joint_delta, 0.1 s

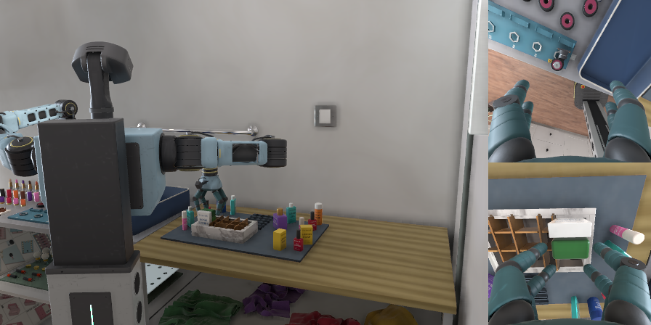R joints 76 70 -85 121 82 -85 -13, 402 -263 94, 0 1 -100, 44 90 1, 65, tips 19 -39 131, 19 42 131, -19 29 130, -19 -29 130. L joints 110 53 -99 89 -78 98 -54, 508 286 254, 0 0 -100, 0 -100 0, 112, tips 19 66 131, 19 -66 131, -19 -66 131, -19 66 131. Torso joints 662. Base. Camera -1180 -402 599, 98 1 -20, 0 -100 -2

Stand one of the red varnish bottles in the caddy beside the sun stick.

R520496519497526471494492t500503500i500495500m500507501r500493501 B500500500
